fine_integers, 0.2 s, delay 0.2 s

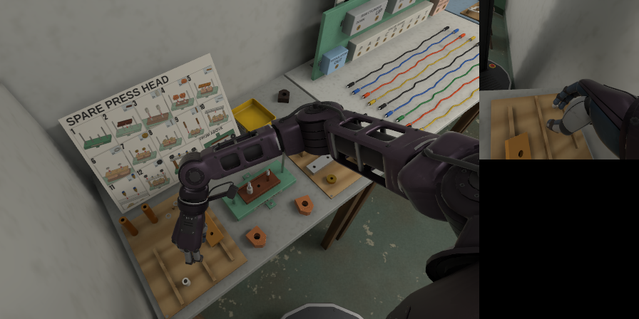R 452 -104 84, 0 1 -100, -16 99 1, 27, tips 13 20 105, 20 59 105, 5 59 105, -8 33 55, -18 33 50. Base. Camera 248 50 741, 27 -51 -81, -92 -39 -6
45243,-10373,8376,-2589,31288,87,2714,1256,1956,10463,2008,5913,10510,549,5947,10519,-793,3341,5532,-1818,3273,5028,0,0,0

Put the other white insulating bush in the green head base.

46433,-3912,5029,-7366,30559,-26,2675,1268,1947,10462,2006,5918,10508,546,5910,10516,-793,3342,5538,-1808,3273,5038,7,7,0
